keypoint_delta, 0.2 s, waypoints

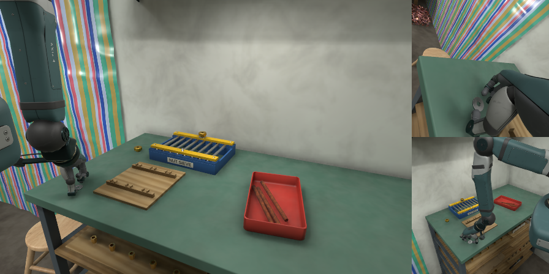R -363 396 622, 3 100 1, -12 0 99, 22, tips 17 21 107, 17 73 107, 6 43 74. Base. Camera 393, 0 36 93, 100 0 0

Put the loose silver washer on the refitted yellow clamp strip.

R500500500499501506501501493t500504500i500496501m500500500 B500500500
